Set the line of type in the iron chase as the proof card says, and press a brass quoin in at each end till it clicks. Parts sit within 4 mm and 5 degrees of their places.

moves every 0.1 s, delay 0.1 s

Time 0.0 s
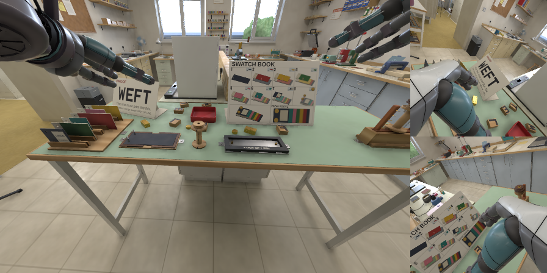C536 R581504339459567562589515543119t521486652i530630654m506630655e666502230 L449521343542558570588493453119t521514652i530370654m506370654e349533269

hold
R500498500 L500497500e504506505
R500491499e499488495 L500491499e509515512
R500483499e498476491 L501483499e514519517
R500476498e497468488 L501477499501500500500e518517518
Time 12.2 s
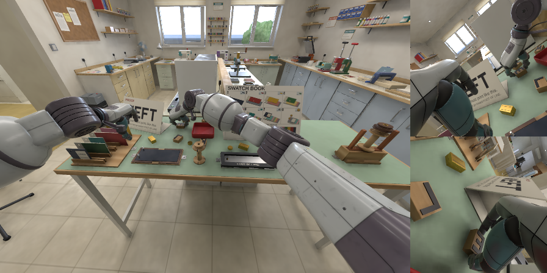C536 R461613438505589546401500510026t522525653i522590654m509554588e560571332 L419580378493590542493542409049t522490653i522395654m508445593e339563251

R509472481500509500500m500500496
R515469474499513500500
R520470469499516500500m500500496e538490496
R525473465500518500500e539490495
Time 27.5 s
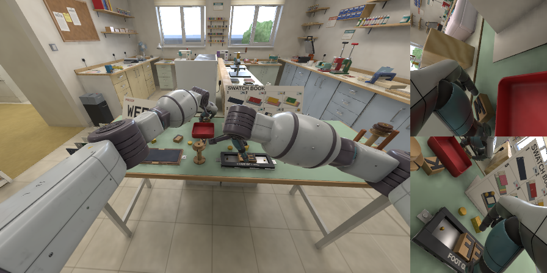C536 R542603363540592499506499600049t521510653i522605655m509554593e628573304 L503613456472588538420500440044t521486653i522398654m508445593e442559323

hold
hold
hold
R503497501502499501500 L500500499t500496500i500504500
R507494501504498502500 Lt500493500i500507500
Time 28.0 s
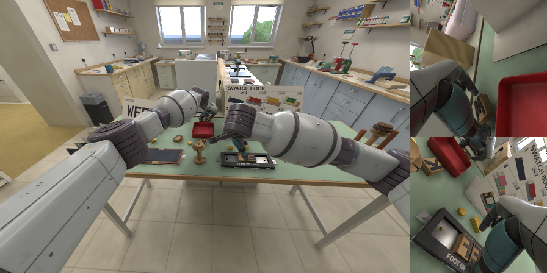C536 R542602363540592499506499600049t521510653i522605655m509554593e627572304 L503613456472588538420500440044t521486653i522398654m508445593e442559323

R514489502507497504500 L500500498t500490500i500510500
R522485504509496506500 Lt500489500i501511500
R531482506512494508500 Lt500490500i501510500
R539482508514493509500e553481446 Lt500499500i500502500m500500499
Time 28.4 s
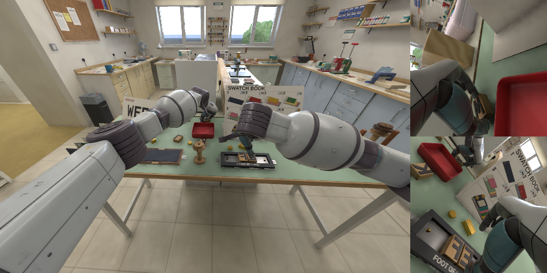C536 R548597365534593510501489599049t521510653i522605655m509554593e635570298 L503613455472588538420500440029t521476653i522408655m508445593e441559323

R546485509515492510500 Lt501494499i501507499m500500497
R551487512514492510500 L500499500t502486497i502514497m500501496
R554494513512492508500 L500497500t501483497i502516497m500500496
R555498514510492507500 L499492500t501481496i502519496m500500496
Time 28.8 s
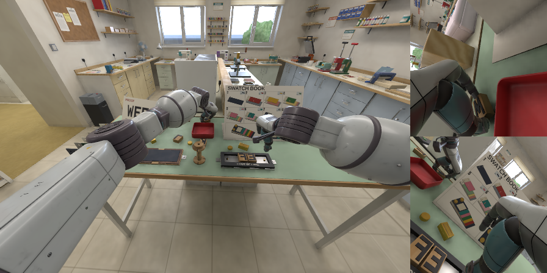C536 R566591370521593531494470595049t521510653i522605655m509554593e655563275 L503613455472588538420500440027t522475653i522410654m509446590e441560323

R550504514507493506500 L498485497500503500500m500500496
R543506512505494505500 L496478493500506500500m500500496e482490500
R530507509503496504500 L495472486499511499500m500500496e471488498
R520506505502497502500 L493469481499515499500e467491498
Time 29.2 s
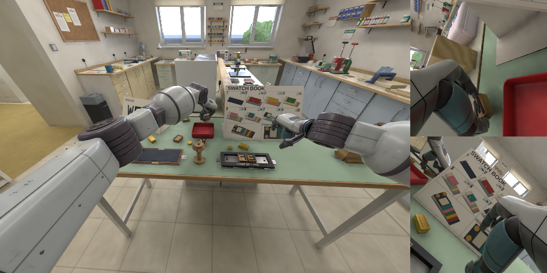C536 R584593375511591540488461591049t521510653i522605655m509554593e666552252 L502606453474588540417500444026t522474653i522410654m509446585e437557323

R509505502 L493468476499518500500m500500496
R504502501 L494468474499520500500
L497469471499521500500m500500497
L499472469499521499500m500499498
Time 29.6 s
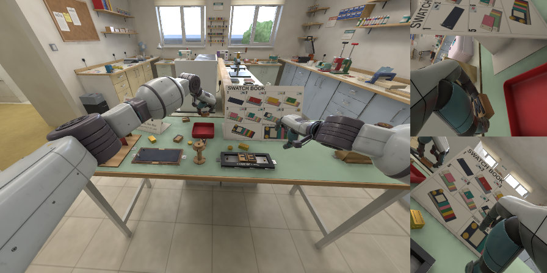C536 R588594376509590542486460591049t521510653i522605655m509554593e668549247 L500593444484588545406500467026t522474653i522410654m509446581e423555321

L502475467499521499500
L504477466499521500500
L508481465498521500500e487498496
L511484464498521500500e490498497
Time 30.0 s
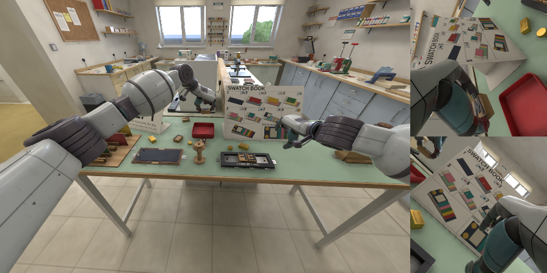C536 R588594376509590542487460591049t521510653i522605655m509554593e668549247 L501583431498588548400500495027t522474653i522410654m509445579e413555318

L515488464499521500500e493502497
L517491464499521500500e497504498
L519496464498521500500e502506500
L521499465498521500500e505506501
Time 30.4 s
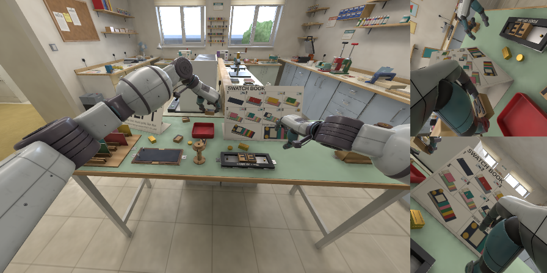C536 R588594376509590542487460591049t521510653i522605655m509554593e668549247 L507578416511588546403500523027t522474653i522410654m509445579e409556317

L524502466499521500500e508507502
L525503468499521500500e511507502
L526506468499521500500e514508503
L526509469499521500500e517509504
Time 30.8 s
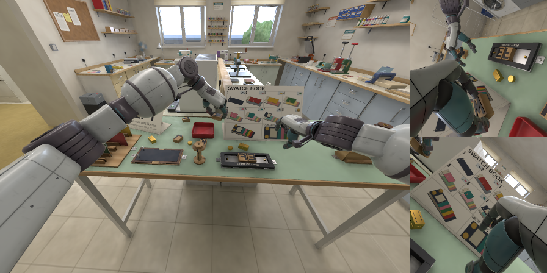C536 R588594376509590542487460591049t521510653i522605655m509554593e668549247 L517579402524588541413500550027t522474653i522410654m509445579e411558317

L528511470499521500500e519508504
L528512472499521500500
L528513473499521500500
L528514473499521500500
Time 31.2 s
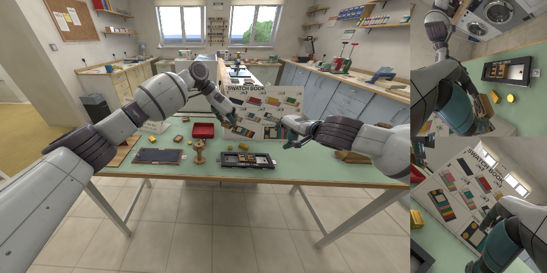C536 R588594376509590542487460591049t521510653i522605655m509554593e668549247 L528583390534588533431500572027t522474653i522410654m509445579e418561319

L529515474499520500500
L529516475499520501500
L529517476500520501500e531502505
L529517477500521500500e531501504
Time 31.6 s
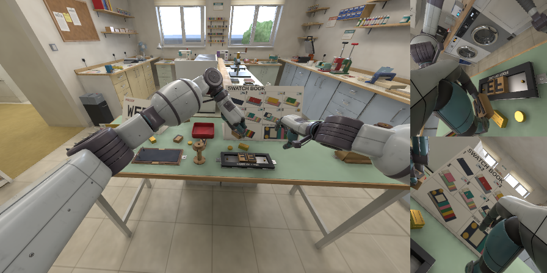C536 R588594376509590542487460591049t521510653i522605655m509554593e668549247 L539589379542588521454500589027t522474653i522410654m509445579e429565320

L529517478500520500500
L529518479499520500500
L528518479500519501500e534498502
L526517481500518501500e530489503
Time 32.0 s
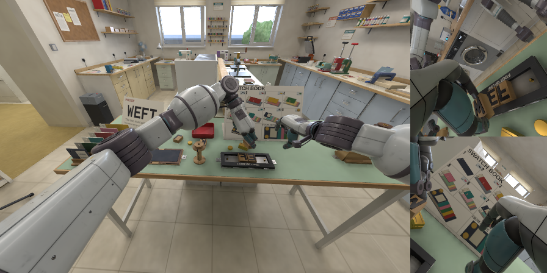C536 R588594376510590542487460591049t521510653i522605655m509554593e668549247 L551596370547588508481501598027t522474653i522410654m509445579e442566321

L522514484500515501500e525483503
L518511487500513500500e522483503
L513508491500509500500e515488501
L508505495500506500500e510491501
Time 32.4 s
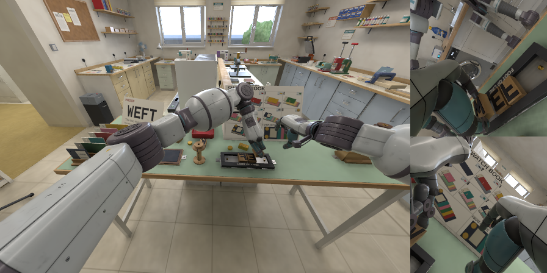C536 R588594376509590542487460591049t521510653i522605655m509554593e668549247 L560602363547588499502500600027t522474653i522410654m509445579e452561322

Le506495501
L501500499
hold
L500500500
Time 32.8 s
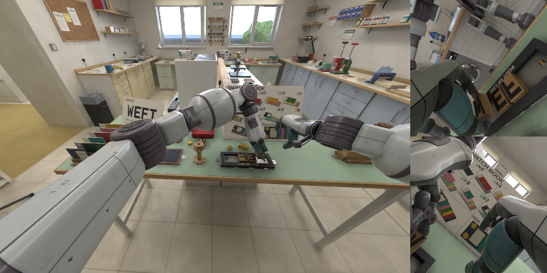C536 R588594376509590542487460591049t521510653i522605655m509554593e668549247 L561602362547588497505501600027t522474653i522410654m509445579e455559323

hold
hold
L501501500500501500500e500495500
L502503500500502500500e502492500
L502504499500502500500e503492501
